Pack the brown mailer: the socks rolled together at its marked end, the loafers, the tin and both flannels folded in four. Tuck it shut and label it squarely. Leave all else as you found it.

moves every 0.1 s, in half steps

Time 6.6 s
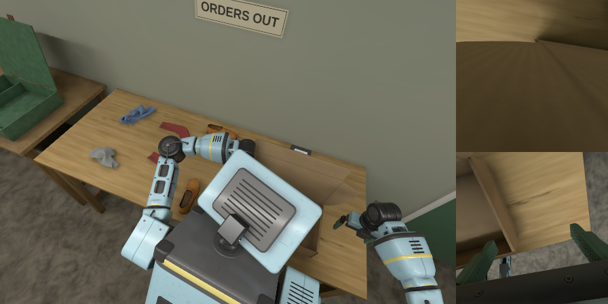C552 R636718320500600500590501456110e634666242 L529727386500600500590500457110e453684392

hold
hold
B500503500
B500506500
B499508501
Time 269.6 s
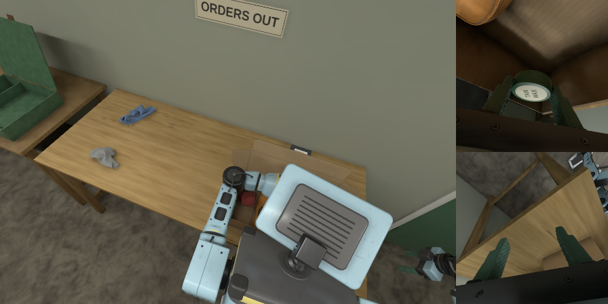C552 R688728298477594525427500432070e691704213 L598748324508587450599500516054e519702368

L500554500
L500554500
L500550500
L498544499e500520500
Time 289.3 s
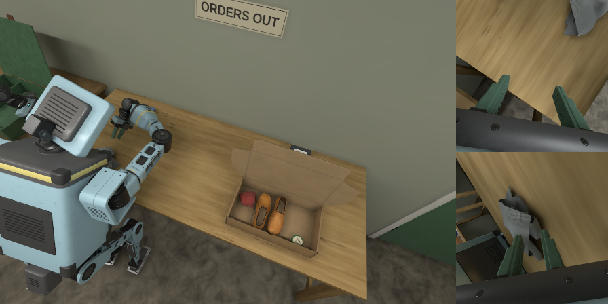C552 R352749458452573452552568551026e429714428 L275721463542589516500518402066e199700406

R482506505
R494502501
hold
hold
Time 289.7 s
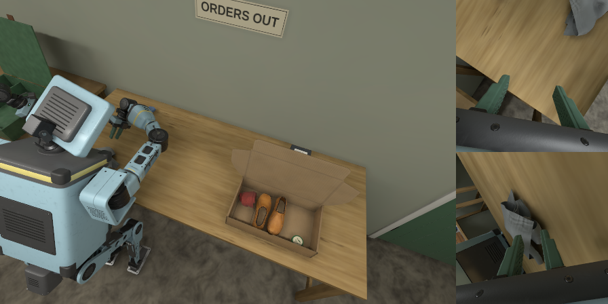C552 R349750459453572449549570552026e426715429 L275721463542589516500518402066e199700406

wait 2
R502500501
hold
R503500499
hold
R500500500
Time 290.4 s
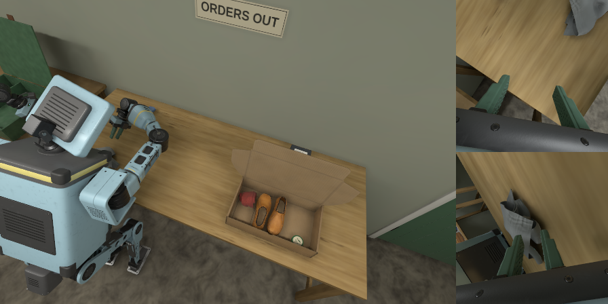C552 R349750459453572449549570552026e426715429 L275721463542589516500518402066e199700406

hold
R497502498499500502500
R492508494497500505500
R483516489493500507500
R479522485492500509500
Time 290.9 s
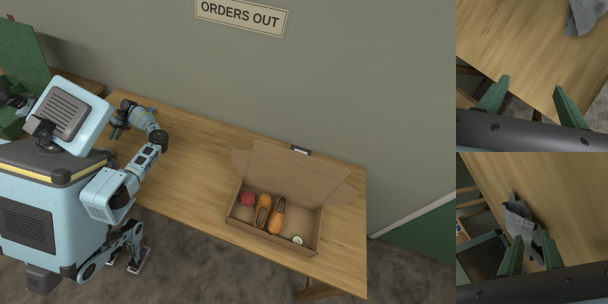C552 R348752458451570448548572551026e425717428 L275721463542589516500518402066e199700406

R475526483492500509500
R475526480493500507500
R477524480495500504500
R481522482
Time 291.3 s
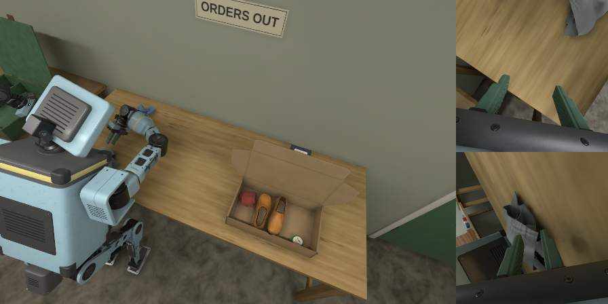C552 R342758453447563443543577546026e424723428 L275721463542589516500518402066e199700406

R486518485
R489514488
R494508491
hold
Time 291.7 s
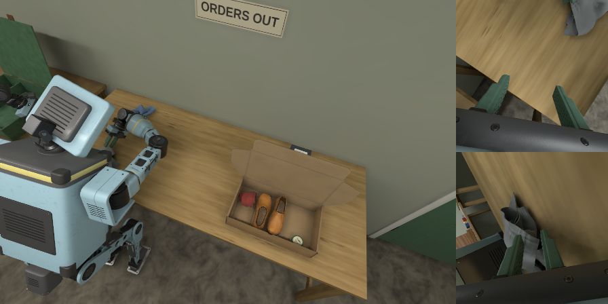C552 R339761450447563443543578546026e423726427 L275721463542589516500518402066e199700406

R500502500
hold
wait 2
R498500499499500502474
hold
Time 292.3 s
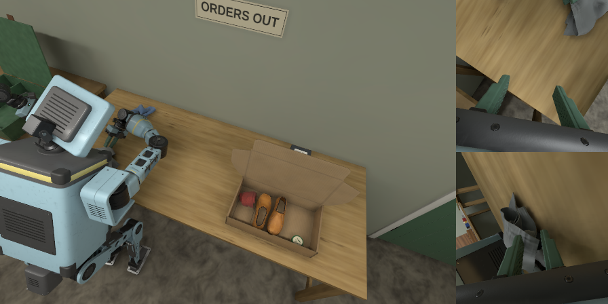C552 R339761450447563443543578546021e423726427 L275721463542589516500518402066e199700406

R497500498
R497500498
hold
R499500497
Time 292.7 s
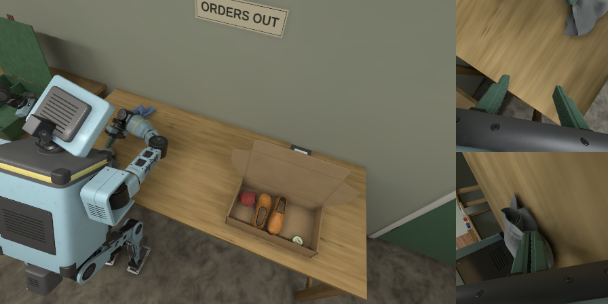C552 R338761450447563443543578546002e423726427 L275721463542589516500518402066e199700406

hold
R500500500
hold
hold
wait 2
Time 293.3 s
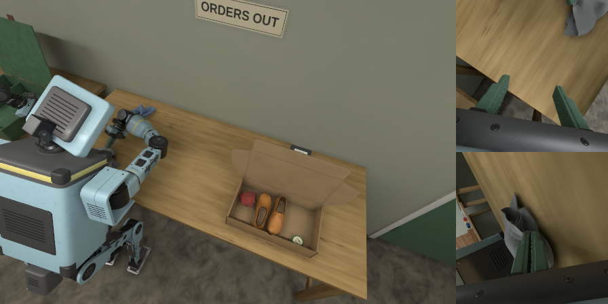C552 R338761450447563443543578546002e423726427 L275721463542589516500518402066e199700406

R504482501501504498500e511484502
R510462500502508497500e524472500
R516444498503512495500e533464498
R518432498506516495500
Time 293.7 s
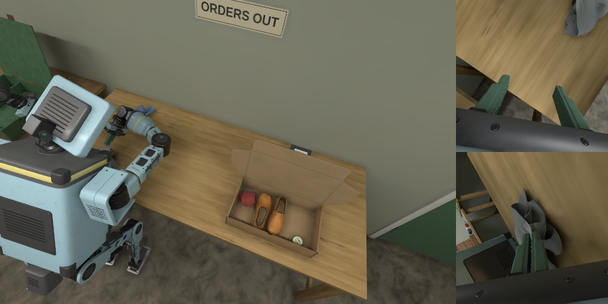C552 R341752450445565449548576544002e428721427 L275721463542589516500518402066e199700406

R520424499506516495500
R523424499505516493500
R526428498506516495500
R526430498511512495500e535450488
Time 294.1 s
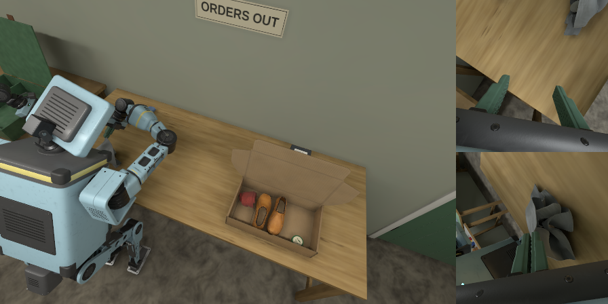C552 R346735449442571459557571542002e437712425 L275721463542589516500518402066e199700406

R527436499518502495500e531444487
R530440499525494495500e526452486
R530444499529492496500e525462485
R532446500529490496500e523460484
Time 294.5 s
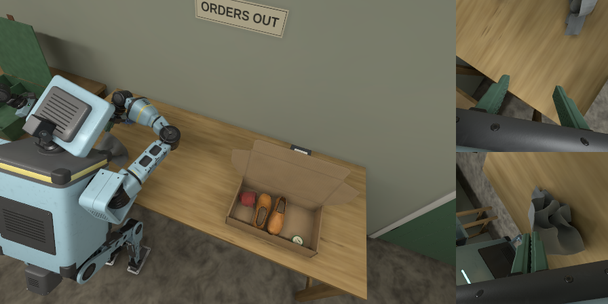C552 R353722449445579472557559557001e443701422 L275721463542589516500518402066e199700406

R533446498529490496500
R534446499529490496500
R534448499529490496500
R532448500529490496500
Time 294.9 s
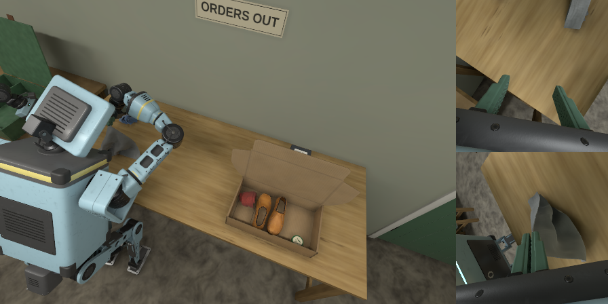C552 R359711449449585485554545571001e448693418 L275721463542589516500518402066e199700406

R533448501529490496500
R534446499528490497500
R533446498528492497500e524468472
R532446500528492495500e521466473
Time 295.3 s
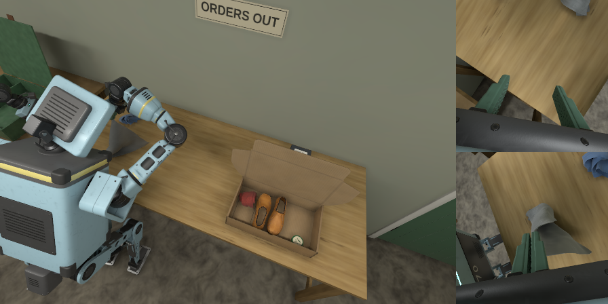C552 R368698449452588503549524584001e453686412 L275721463542589516500518402066e199700406

R532446500529490496500e517470475
R533446501529490496500
R533446501529492496500
R532444500529492496500
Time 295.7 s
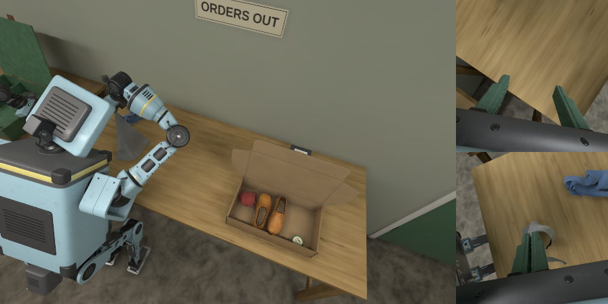C552 R374687449453587518544505590001e457680407 L275721463542589516500518402066e199700406

R532444500529490496500
R533444498529490496500
R530448499527492496500
R526454501524492497500
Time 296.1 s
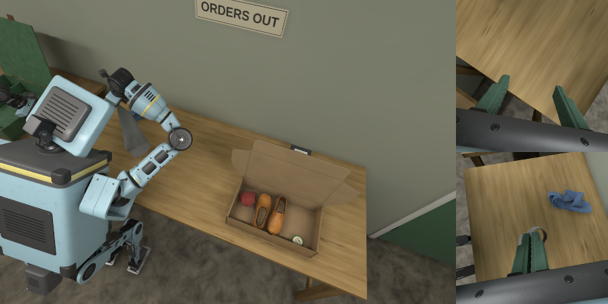C552 R382674449454582535537482591001e460677402 L275721463542589516500518402066e199700406

R519466501518494498500
R514476500513496499500
R507486500
hold
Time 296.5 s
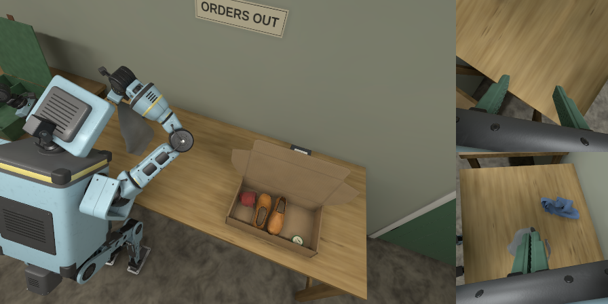C552 R385669449454579540534474590001e461676400 L275721463542589516500518402066e199700406

hold
hold
hold
hold
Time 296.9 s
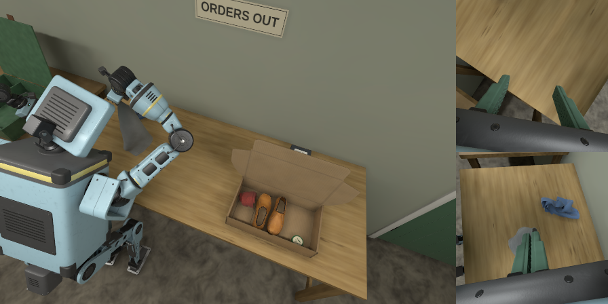C552 R384669449454579540534474590001e461676400 L275721463542589516500518402066e199700406

hold
hold
hold
hold
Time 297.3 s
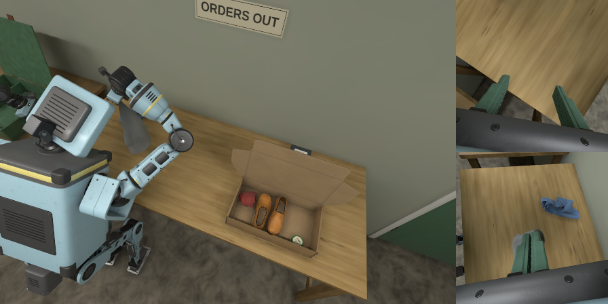C552 R384669449454579540534475590001e461676400 L275721463542589516500518402066e199700406

hold
hold
hold
hold
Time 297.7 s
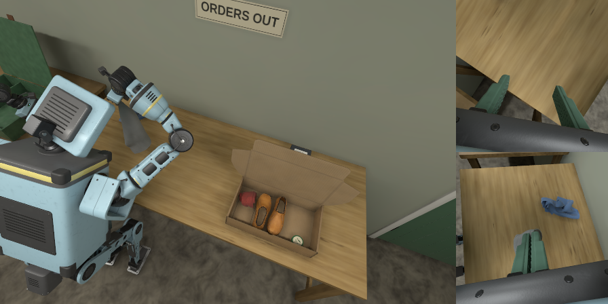C552 R384669449454579540534475590001e461676400 L275721463542589516500518402066e199700406

hold
hold
hold
hold
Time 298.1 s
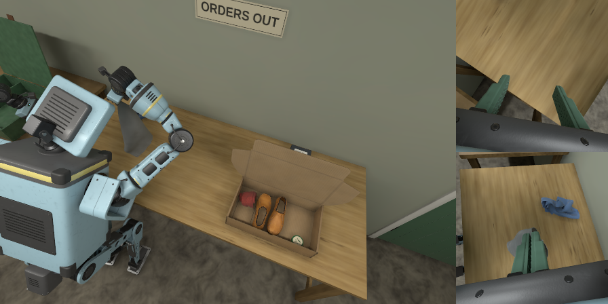C552 R384669449454579540534475590001e461676400 L275721463542589516500518402066e199700406

hold
hold
hold
hold
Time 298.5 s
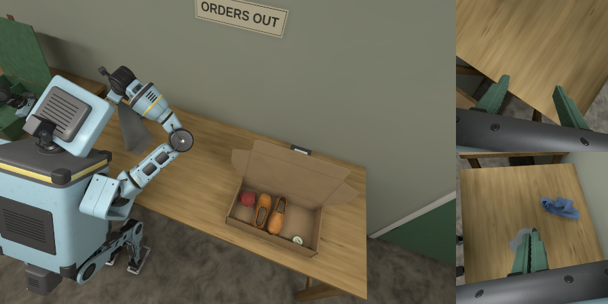C552 R384669449454579540534475590001e461676400 L275721463542589516500518402066e199700406

hold
hold
hold
hold
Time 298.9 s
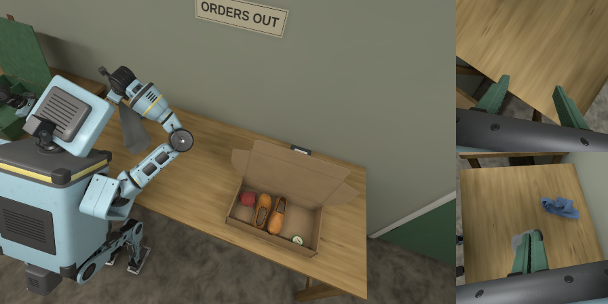C552 R384669449454579540534475590001e461676400 L275721463542589516500518402066e199700406

hold
hold
hold
hold
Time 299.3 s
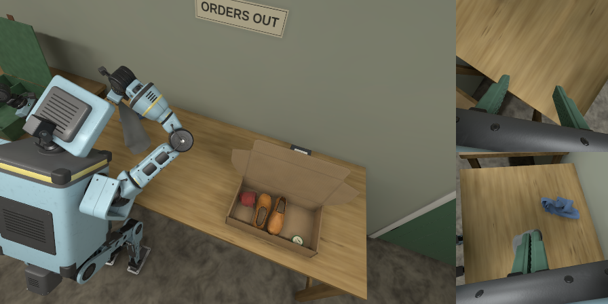C552 R384669449454579540534475590001e461676400 L275721463542589516500518402066e199700406

hold
hold
hold
hold
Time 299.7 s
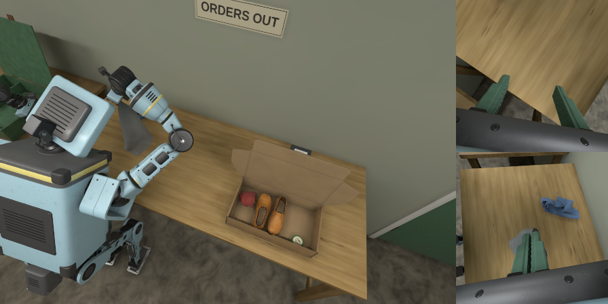C552 R384669449454579540534475590001e461676400 L275721463542589516500518402066e199700406

hold
hold
hold
hold
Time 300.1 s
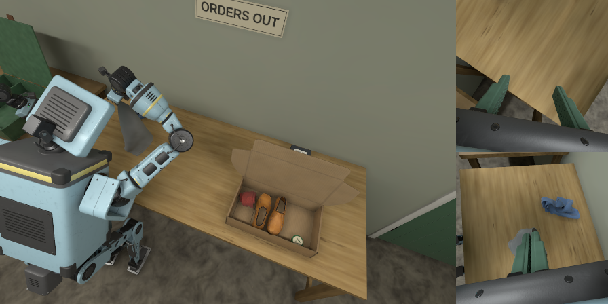C552 R384669449454579540534475590001e461676400 L275721463542589516500518402066e199700406

hold
hold
hold
hold
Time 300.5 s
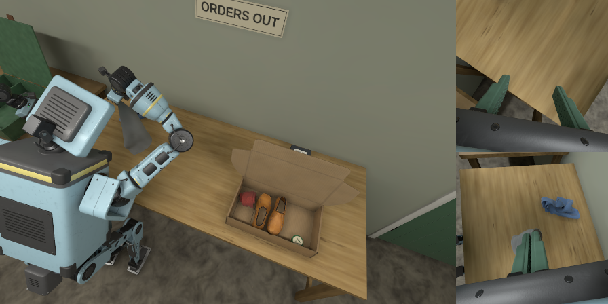C552 R384669449454579540534475590001e461676400 L275721463542589516500518402066e199700406

hold
hold
hold
hold
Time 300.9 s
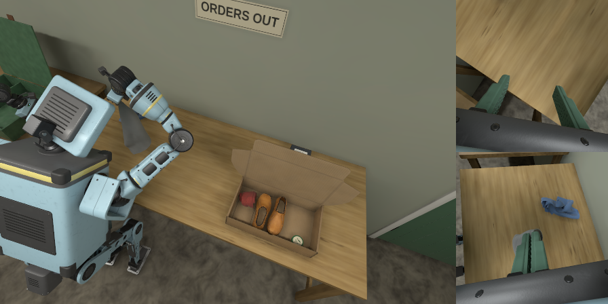C552 R384669449454579540534475590001e461676400 L275721463542589516500518402066e199700406

hold
hold
hold
hold
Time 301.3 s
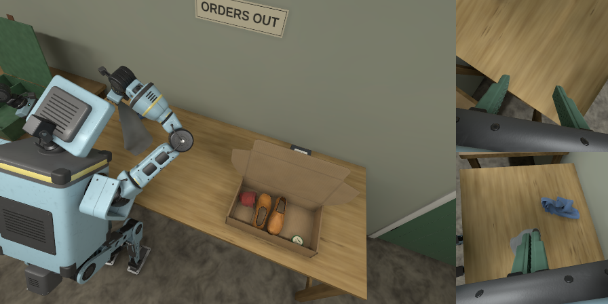C552 R384669449454579540534475590001e461676400 L275721463542589516500518402066e199700406

hold
hold
hold
hold
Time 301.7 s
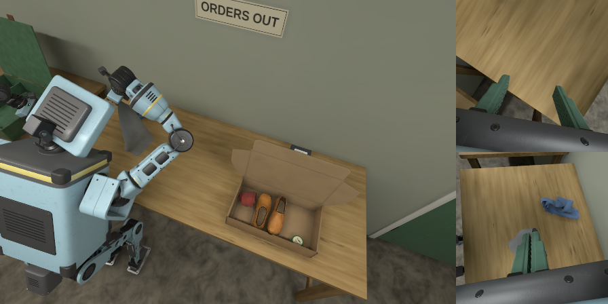C552 R384669449454579540534475590001e461676400 L275721463542589516500518402066e199700406

hold
hold
hold
hold
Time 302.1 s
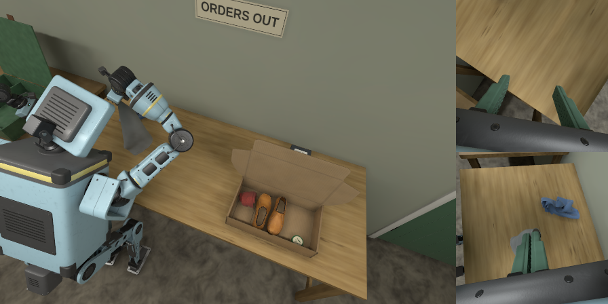C552 R384669449454579540534475590001e461676400 L275721463542589516500518402066e199700406

hold
hold
hold
hold
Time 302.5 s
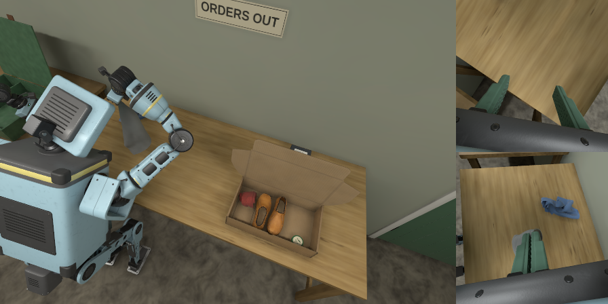C552 R384669449454579540534475590001e461676400 L275721463542589516500518402066e199700406

hold
hold
hold
hold
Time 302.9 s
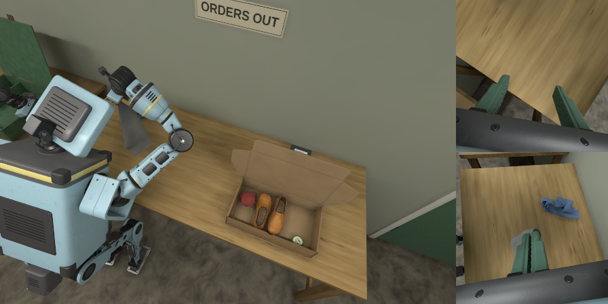C552 R384669449454579540534475590001e461676400 L275721463542589516500518402066e199700406

hold
hold
hold
hold
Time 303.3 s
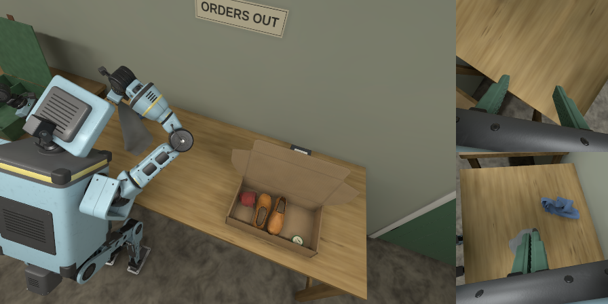C552 R384669449454579540534475590001e461676400 L275721463542589516500518402066e199700406

hold
hold
hold
hold
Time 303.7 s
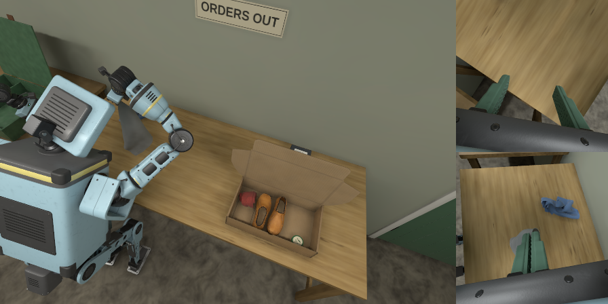C552 R384669449454579540534475590001e461676400 L275721463542589516500518402066e199700406

hold
hold
hold
hold
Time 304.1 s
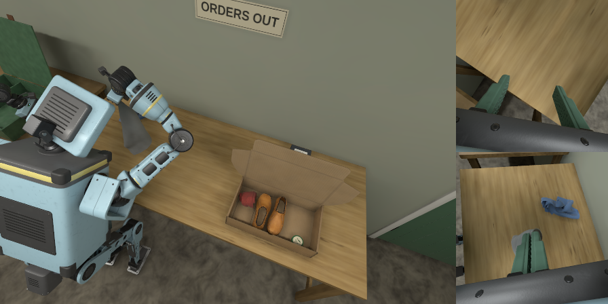C552 R384669449454579540534475590001e461676400 L275721463542589516500518402066e199700406

hold
hold
hold
hold
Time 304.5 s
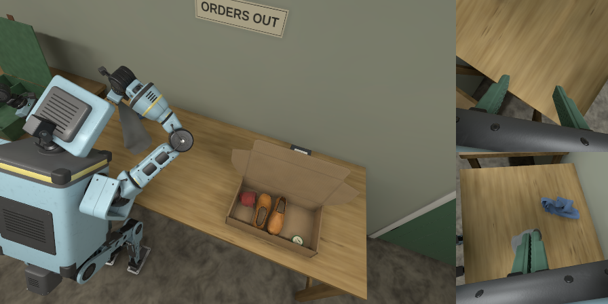C552 R384669449454579540534475590001e461676400 L275721463542589516500518402066e199700406

hold
hold
hold
hold
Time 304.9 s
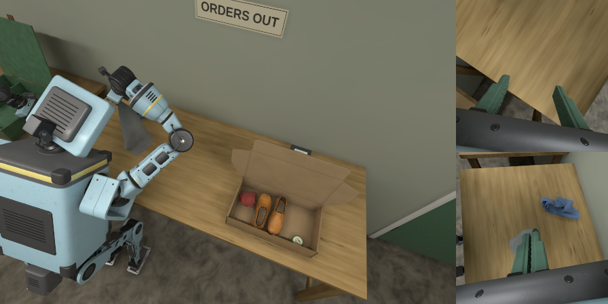C552 R384669449454579540534475590001e461676400 L275721463542589516500518402066e199700406

hold
hold
hold
hold
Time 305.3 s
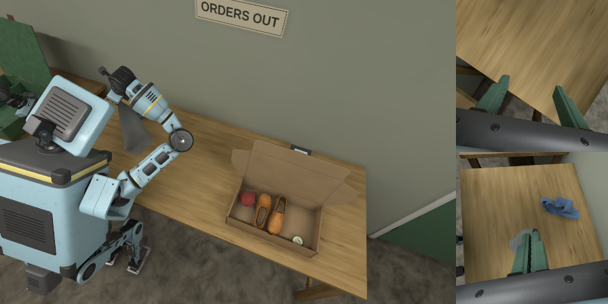C552 R384669449454579540534475590001e461676400 L275721463542589516500518402066e199700406

hold
hold
hold
hold
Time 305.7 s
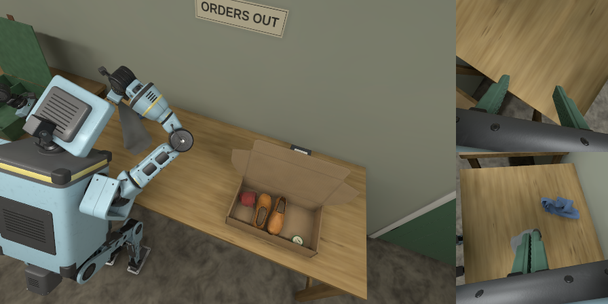C552 R384669449454579540534475590001e461676400 L275721463542589516500518402066e199700406

hold
hold
hold
hold
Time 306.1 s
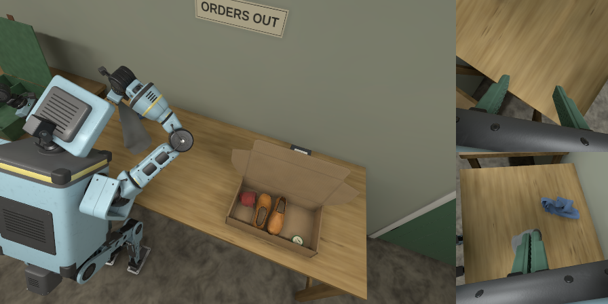C552 R384669449454579540534475590001e461676400 L275721463542589516500518402066e199700406

hold
hold
hold
hold
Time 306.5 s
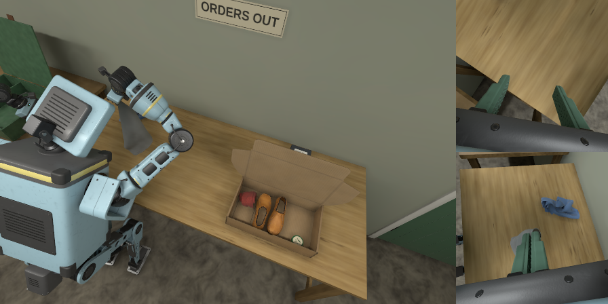C552 R384669449454579540534475590001e461676400 L275721463542589516500518402066e199700406

hold
hold
hold
hold
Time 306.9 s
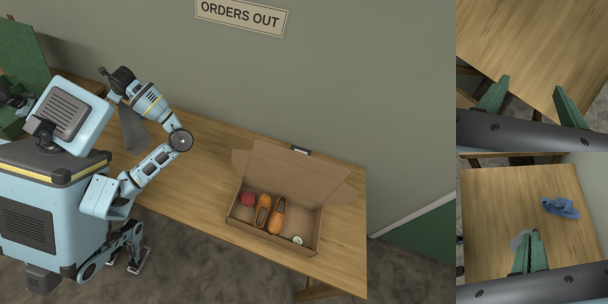C552 R384669449454579540534475590001e461676400 L275721463542589516500518402066e199700406

hold
hold
hold
hold
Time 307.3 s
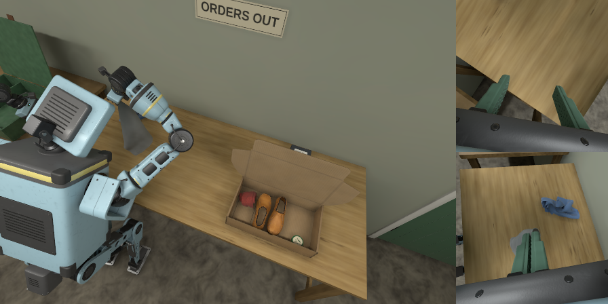C552 R384669449454579540534475590001e461676400 L275721463542589516500518402066e199700406

L523500499499504494478
L550498498496510488500
L573498499495516482500
L589498498495518479500
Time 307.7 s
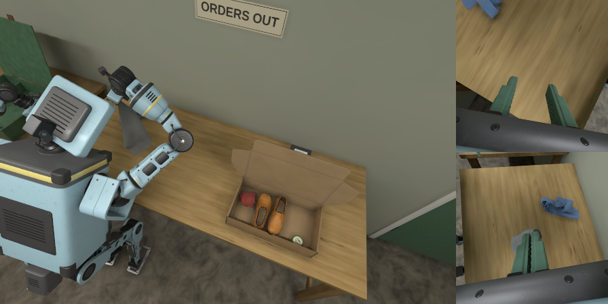C552 R384669449454579540534475590001e461676400 L284721463550586511494516401044e201701412

L596498498494518477500
L597496496494520477500
L595496495494520477500
L594496496494520477500
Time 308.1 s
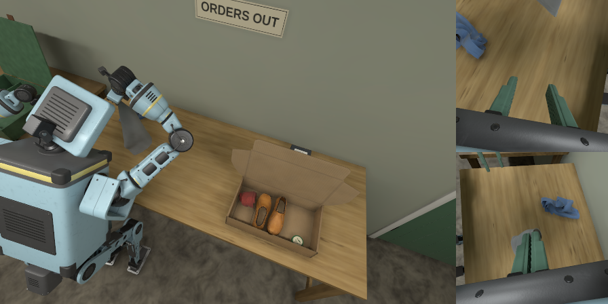C552 R384669449454579540534475590001e461676400 L308720462566575497480513403044e208704426

L594496496494520477500
L594496496494518477500e545518558
L585496495496516478500e546516550
L575496496496514481500e543518544
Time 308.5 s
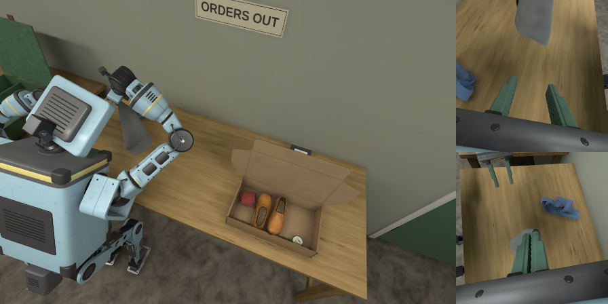C552 R384669449454579540534475590001e461676400 L328719461576562484469513406044e218709440

L558498496496512485500
L542498499498508489500
L520498499499504494500
hold
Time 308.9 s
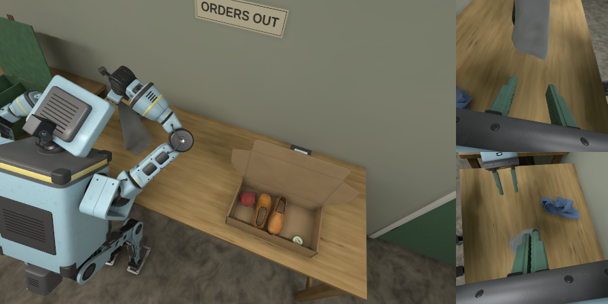C552 R384669449454579540534475590001e461676400 L336719461579557478465514407044e224712445

L500500500
hold
hold
hold
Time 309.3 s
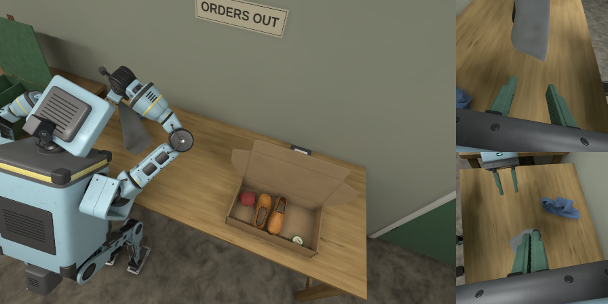C552 R384669449454579540534475590001e461676400 L336719461579557479465514407044e225712445

hold
hold
hold
hold
hold
